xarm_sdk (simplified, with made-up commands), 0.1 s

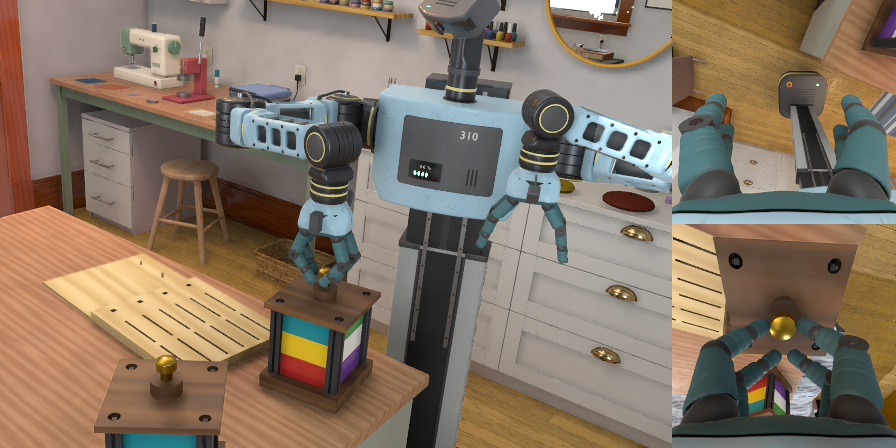R 503 -134 212, -1 0 -100, 11 99 0, 26, tips 18 -22 131, 19 21 131, -19 11 127, -19 -10 127. L 370 169 277, 0 0 -100, 0 -100 0, 112, tips 19 66 131, 19 -66 131, -19 -66 131, -19 66 131. Base. Camera 1513 147 712, -90 -24 -36, -28 96 8
right.set_servo_cartesian([503.4, -134.4, 212.1, -179.9, -0.3, 173.5])
right.set_gripper_position(197)
right.move_thumb(18.2, -21.6, 130.8)
right.move_index(18.6, 20.5, 130.9)
right.move_middle(-18.6, 11.2, 127.1)
right.move_ring(-18.6, -10.4, 126.9)
left.set_servo_cartesian([370.0, 169.0, 277.3, -179.9, 0.1, 0.0])
left.set_gripper_position(850)
left.move_thumb(18.6, 66.1, 131.0)
left.move_index(18.6, -66.1, 131.0)
left.move_middle(-18.6, -66.1, 131.0)
left.move_ring(-18.6, 66.1, 131.0)
base.move(0.0, 0.0, 0.0)

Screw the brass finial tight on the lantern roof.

right.set_servo_cartesian([502.2, -124.9, 212.6, -180.2, 0.0, 200.5])
right.set_gripper_position(272)
right.move_thumb(18.2, -27.6, 130.8)
right.move_index(18.6, 24.5, 130.9)
right.move_middle(-18.6, 23.2, 130.1)
right.move_ring(-18.6, -23.4, 129.9)
left.set_servo_cartesian([370.0, 169.3, 277.3, -179.9, 0.0, 0.0])
base.move(-0.2, -0.1, 0.0)
